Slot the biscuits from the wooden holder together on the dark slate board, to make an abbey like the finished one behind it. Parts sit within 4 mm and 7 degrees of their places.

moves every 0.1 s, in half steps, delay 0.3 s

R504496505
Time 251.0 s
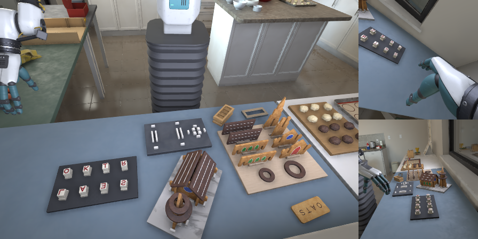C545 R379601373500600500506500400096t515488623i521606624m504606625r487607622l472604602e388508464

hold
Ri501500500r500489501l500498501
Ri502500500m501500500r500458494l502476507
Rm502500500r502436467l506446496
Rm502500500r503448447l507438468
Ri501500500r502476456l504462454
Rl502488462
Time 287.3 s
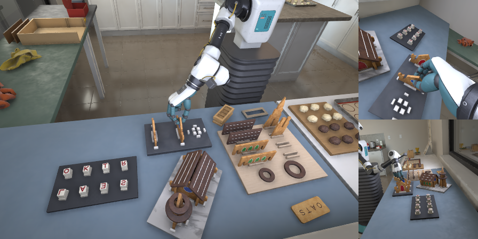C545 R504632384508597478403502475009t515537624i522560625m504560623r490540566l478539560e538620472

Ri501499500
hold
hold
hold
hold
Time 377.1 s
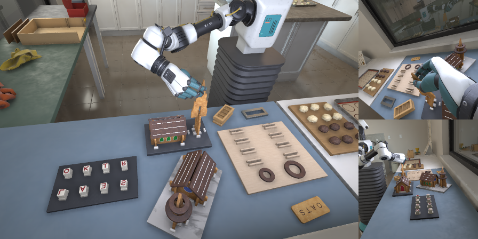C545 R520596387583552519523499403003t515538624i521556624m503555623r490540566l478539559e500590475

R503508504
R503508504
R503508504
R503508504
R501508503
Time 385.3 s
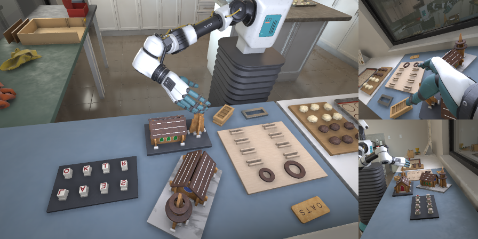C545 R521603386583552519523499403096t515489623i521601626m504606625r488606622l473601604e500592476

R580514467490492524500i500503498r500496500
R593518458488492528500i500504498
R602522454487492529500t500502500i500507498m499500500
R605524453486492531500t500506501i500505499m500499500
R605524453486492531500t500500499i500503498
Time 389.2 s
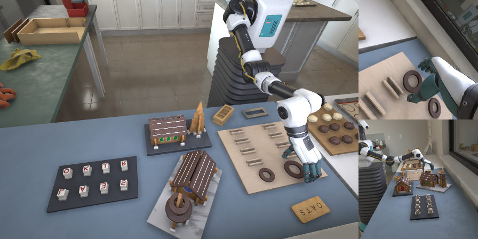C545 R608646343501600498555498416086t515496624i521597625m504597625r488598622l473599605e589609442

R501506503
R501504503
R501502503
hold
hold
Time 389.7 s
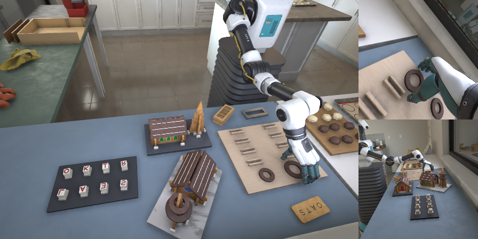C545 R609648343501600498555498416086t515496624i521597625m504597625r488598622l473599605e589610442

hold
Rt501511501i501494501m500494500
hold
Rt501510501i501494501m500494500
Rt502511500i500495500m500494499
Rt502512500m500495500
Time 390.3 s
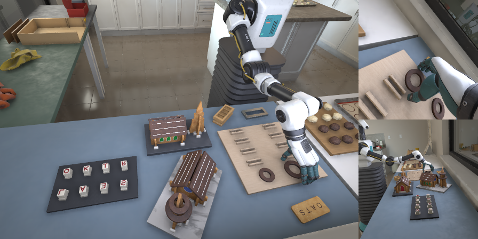C545 R609649343501600498555498416075t516503625i521592626m504593625r488598622l473599605e589610442

Rt502512500i500497500m500495500
R501498503501500498500t502512499i499494500m499496500
Rt501511500i499494500m499495500
hold
Rt500510500
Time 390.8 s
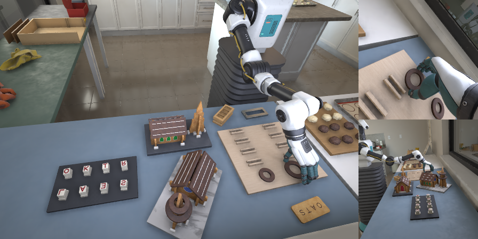C545 R608649343501600499555498416066t518509625i521590626m504589625r488598622l473599605e589609442

Rm501496500
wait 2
R503492504
R501486503
R499468502
R491452504500504500500
R464438509500510500500
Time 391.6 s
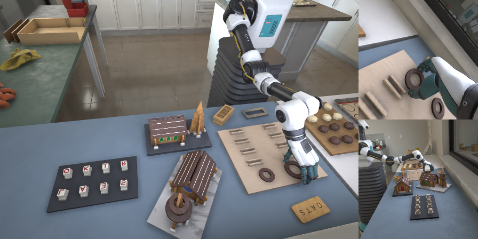C545 R608649343501600499555499416065t518509625i521589626m504589625r488598622l473599605e588609442

R435434516501518498500
R410436521502524496500
R400440528503528495500
R399446531503528495500
R399448534502528496500
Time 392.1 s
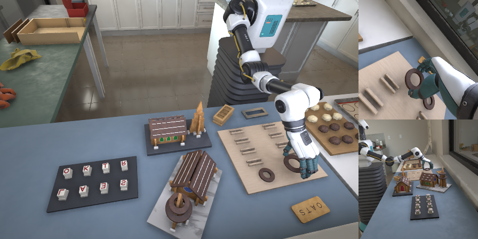C545 R602639344502600499549498413065t518509625i521589626m504589625r488598622l473599605e586610442

R400450536501528498500
R398448540503528499500
R401448544503528499500
R405448545503528499500
R405450550501528498500
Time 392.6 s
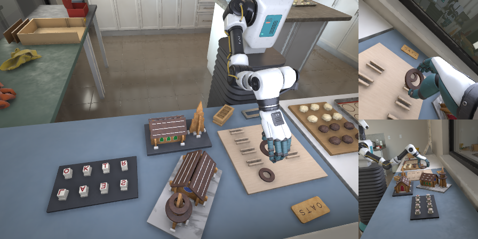C545 R575625352506600499525498403065t518509625i521589626m504589625r488598622l473599605e568617444

R407448554500528500500
R410448557500528500500
R413448559501528503500
R414448562501528503500
R416450567503528504500
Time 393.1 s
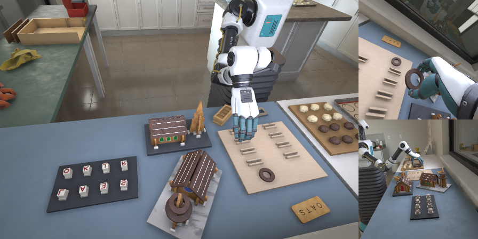C545 R552613363506600498502498400065t518509625i521589626m504589625r488598622l473599605e549618449

R418454572502528505500
R421466574501528507500
R433500569501524507500
R451534556502520505500
R475560535
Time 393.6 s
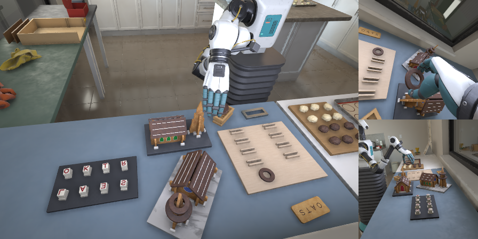C545 R532603377504600498480499402065t518509625i521589626m504589625r488598622l473599605e531614455

R493566514
R504554502
R503534499
R503520499
R502514501
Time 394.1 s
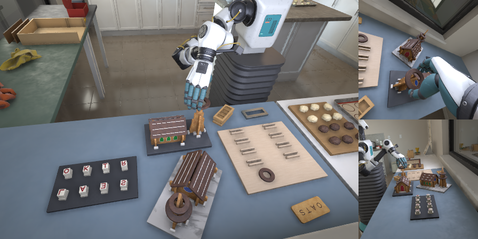C545 R521611388500600498467498405065t518509625i521589626m504589625r488598622l473599605e509610475

R502508501
hold
hold
hold
hold
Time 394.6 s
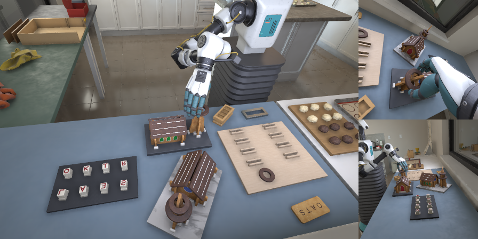C545 R522618388500600498468498405065t518509625i521589626m504589625r488598622l473599605e508612478

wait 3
R503496499499502502500
hold
R504500500500502504500
R504504502
R504508502
R502510501
R502510501
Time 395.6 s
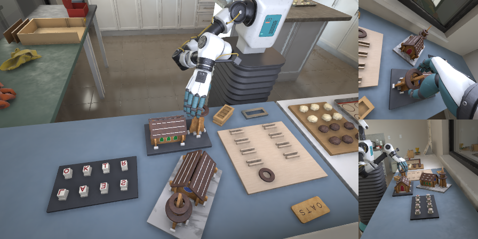C545 R522618387498600498467497406065t518509625i521589626m504589625r488598622l473599605e511615477

R502508501
R504508502
R504508502
R504508502
R502508501
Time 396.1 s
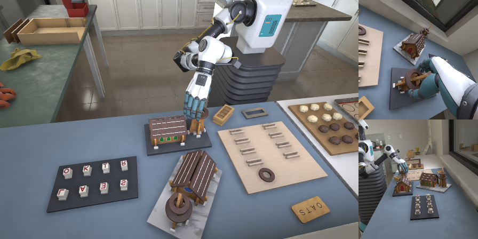C545 R521621387498600498466497406065t518509625i521589626m504589625r488598622l473599605e511616478

R501508503
R501508503
R504508502
R504510502
R504510502
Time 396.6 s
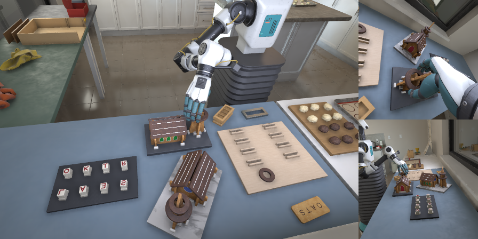C545 R521624387498600498466497406065t518509625i521589626m504589625r488598622l473599605e511617479

R502508501
R502506501
R502506501
R502504501
hold
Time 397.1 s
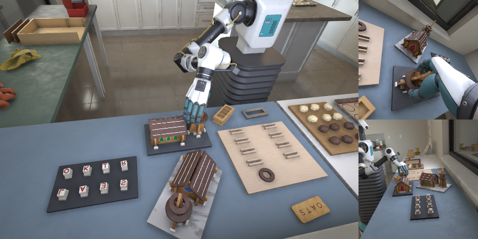C545 R522627387498600498466497406065t518509625i521589626m504589625r488598622l473599605e512618480

hold
Rt500508500i500496500m500497500
Rt500503500i500499500m500499500
Rt500499500i500501500m500501500r500501500l500501500
Rt500497500i500503500m500503500r500504500l500503499
Rt500495500i500505500m500505500r500505500l500503498
Ri500504500r500501500l500501500
Rt499495500i500501500r500496500l500498501
Rt498496500r500493500l500496502
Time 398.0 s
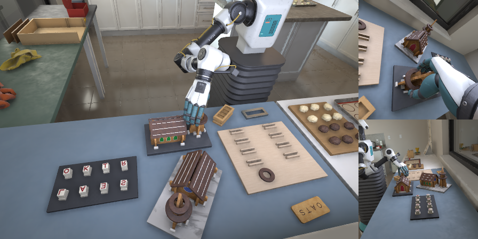C545 R522629387498600498466497406068t518507625i521591626m504590625r488599622l473599605e512619480

Rr500494500l500495502
hold
Rt499499500l500498501
Ri500501500l500498501
hold
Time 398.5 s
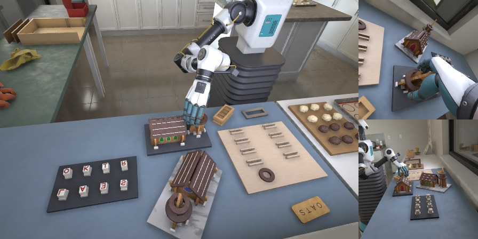C545 R522629387498600498466497406079t516500625i521594626m504594625r488595622l473595606e512619480

Rl500500501
R501490503
R501478503l500502499
R502466501
R504458502
R504438502
R504412502l499503499
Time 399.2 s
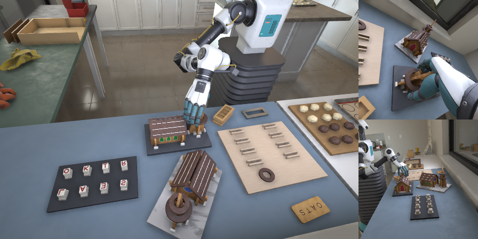C545 R522628387498600498466498406080t515499625i521595626m504594625r488595622l473594608e511618480

R504394493498502499500
R509390482497504496500
R520416456496508494500
R533460427496514491500
R550506407497518489500
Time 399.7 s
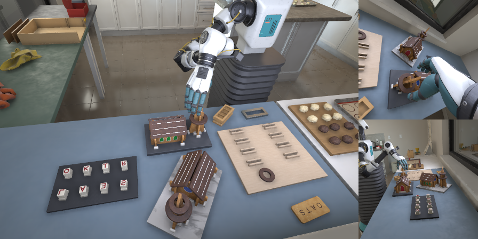C545 R522609387498600497466497406080t515499625i521595626m504594625r488595622l472595607e516613468

R562532406497518492500
R570544412498516495500
R572548420499512497500
R579552426501508498500
R585552431502506501500
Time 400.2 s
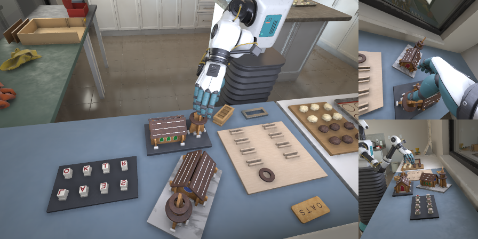C545 R530604370505600495456498410080t515499625i521595626m504594625r488595622l472596607e541614449

R591552437
R593550442502502505500
R597548447502498505500
R599546452502496505500
R600548455501494507500
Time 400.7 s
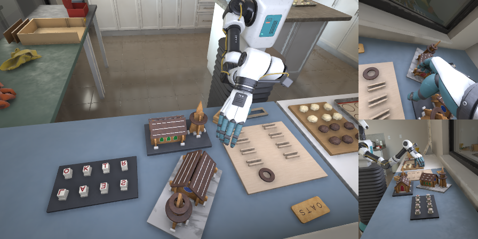C545 R550616352507600496450500414080t515499625i521595626m504594625r488595622l472596607e566612442

R599554461501494507500
R585558470499494506500
R559562481500496504500
R530558490498498504500
R512546499
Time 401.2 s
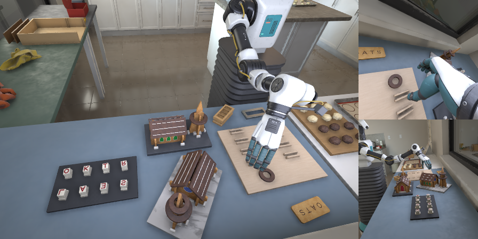C545 R573629340501600499453500412080t515499625i521595626m504594625r488595622l472596607e583605439

R503530504
R501516503
R501506503
hold
hold
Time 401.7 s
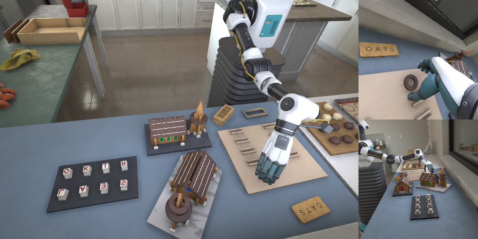C545 R581642337499600498454498411080t515499625i521595626m504594625r488595622l472596607e588605440

hold
hold
hold
R500496504
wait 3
R502496505t500502500i500497500m500495500r500496500l500496502
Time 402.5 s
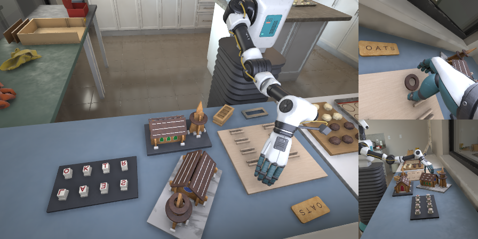C545 R581643337499600498454498411080t515499625i521595626m504594625r488595622l472596607e588606440

R502498505500498500500
R502502505m500495500r500496500l500496502
R500506504t500502500i500497500r500497500
R500508504
R501510503i500497500
R501508503t499502500l500501500
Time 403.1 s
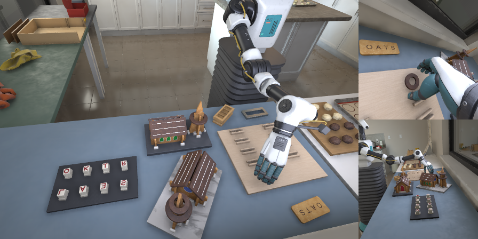C545 R581644337499600498455498411074t515501625i521592626m504590625r488591622l472592608e588606440

R503508504
R501508503500500500500
R503508504t500499500i500501500
R501506503t500503500i500498500m500498500
Rt500498500i500501500m500499500
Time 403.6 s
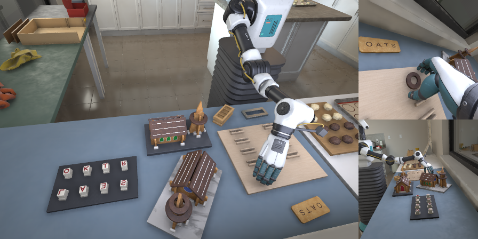C545 R580647337499600498455498411070t515504625i521589626m504589625r488589622l472591609e587607441

Rt500503500i500499500m500499500
Rt501508500i500496500m500498500
Rt501510500i500495500m500497500
Rt501509500i500495500
Rt499493499i501494500m500496500
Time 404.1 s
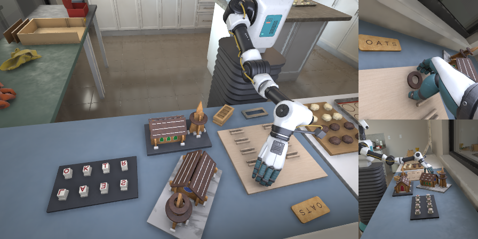C545 R580649337499600499455498411068t515505625i521588626m504588625r488589622l472591609e587607441

R501498503t500504499i500494500m500496500
Rt501510500i500494500m500496500
Ri500495499m500496500
Ri500495499m500496500
Rt501506500m500496500
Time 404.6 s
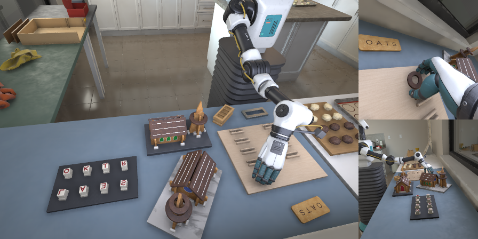C545 R580649337499600499455499411058t515509625i521580626m504583625r488589622l472591609e587607441

Ri500494500m500496500
Rm500496500
Rm500496500
hold
hold
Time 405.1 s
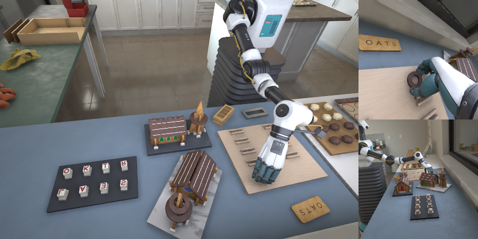C545 R580649337499600499455499411048t516515625i522578626m504577626r488589622l472591609e587607440

R503492504
R503484504
R500466504500498500500
R494448508500496500500
R477430522500486500500
R460422538500478500500
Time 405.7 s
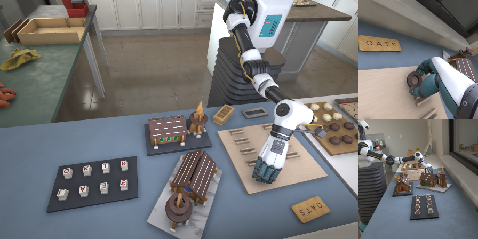C545 R580647338499600499455499411047t516515625i522578626m504576626r488589622l472591609e587607440

R442418551500468500500
R434420558500462500500
R430424563500458500500
R429428564500456500500
R429432564500456500500
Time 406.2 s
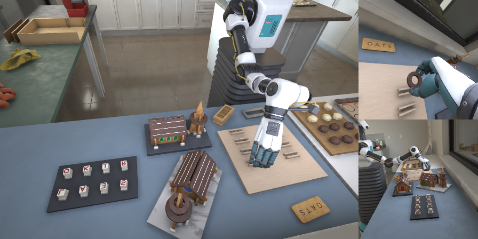C545 R570630346500600498473498404047t516515625i522578626m504576626r488589622l472591609e578614443

R428436566500456500500
R426440565500456500500
R426444565502456501500
R426448565503458499500
R428450566501458498500
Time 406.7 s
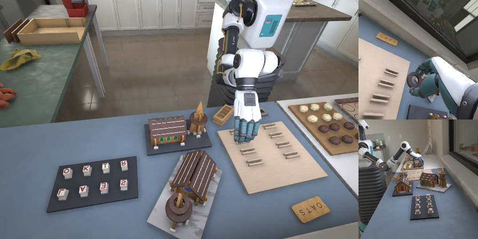C545 R552614361500600498509498400047t516515625i522578626m504576626r488589622l472591609e554617447

R426454565501458498500
R426458565501458498500
R426466565501458498500
R429474564501458498500
R441500553501466498500
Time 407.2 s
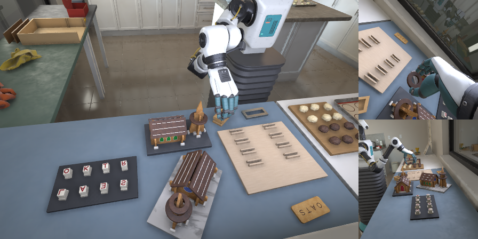C545 R536605374500600498540498409047t516515625i522578626m504576626r488589622l472591609e528611455

R456526538501476498500
R477540522501486498500
R491534509
R501522503
R502514501
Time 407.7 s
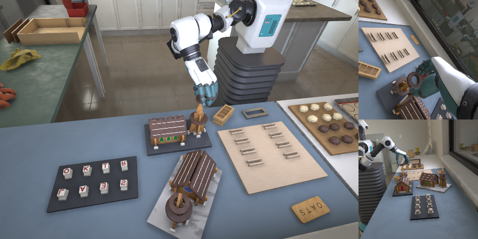C545 R522606387501600499565499424047t516515625i522578626m504576626r488589622l472591609e502595474

hold
hold
hold
hold
R501498503
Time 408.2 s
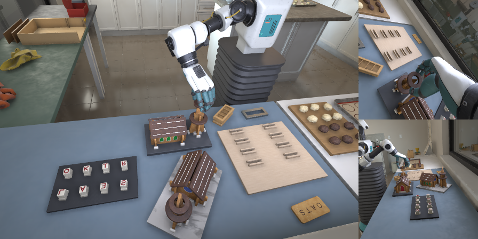C545 R522610387501600499565499424047t516515625i522578626m504576626r488589622l472591609e501595476

R499502502
R499506502
R502506501
R502508501
R504508502
R503508504
R503508504
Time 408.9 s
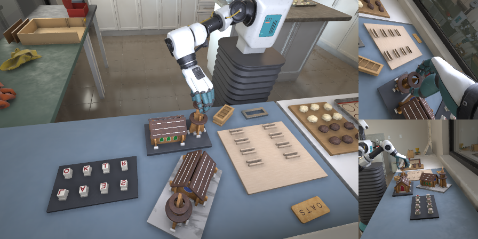C545 R521612387501600499565499424047t516515625i522578626m504576626r488589622l472591609e501595477

R501508503
R501508503
R501508503
R502508501
R502508501
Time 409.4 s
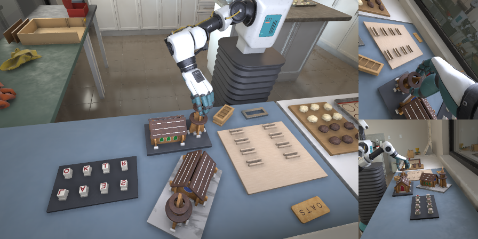C545 R521615387501600499565499424047t516515625i522578626m504576626r488589622l472591609e500596478

R504508502
R503508504500502500500
R503508504
R501508503
R502506501
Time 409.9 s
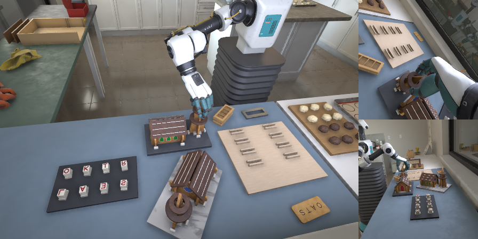C545 R521618387501600499565499424047t516515625i522578626m504576626r488589622l472591609e500596479

R502506501
R501506503
hold
R503500504
hold
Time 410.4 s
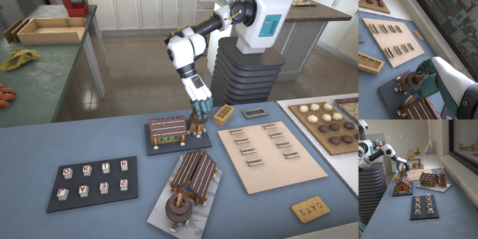C545 R521620387501600499565499424047t516515625i522578626m504576626r488589622l472591609e500597480

hold
hold
R502496501
hold
hold
hold
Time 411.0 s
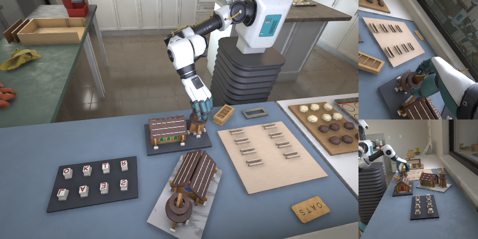C545 R521621387501600499565499424047t516515625i522578626m504576626r488589622l472591609e500597480

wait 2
Rt500503500i500498500m500499500
Rt501500500i500499500m500499500
Rt500498500i500502500m500502500r500502500l500502499
Rt500496500i500504500m500505500r500505500l500504498
Rt499493500i500509500m500511500r500507500l500506498
Rt499494499i500507499m500509499r500503500l500501500
Rt499498499i499503499m500505499r500497500l500497501
Rr500493500l500493503
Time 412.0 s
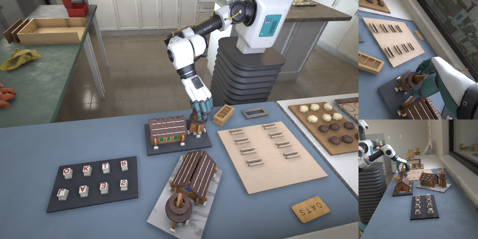C545 R521621387501600499565499424053t516512626i522581626m504579626r488592622l472593607e500597480

Rr500492500
Rl500496501
R501492503
R501484503
R501474503
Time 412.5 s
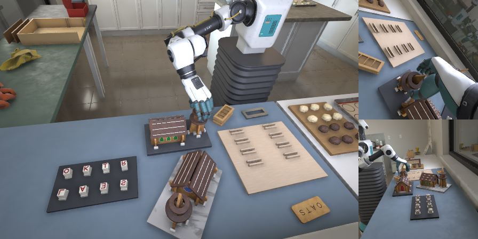C545 R521621387501600499565499424063t515508625i521585625m503586625r488588622l472590609e500597480

R504464502
R504444502
R504422502
R501410503
R502414501
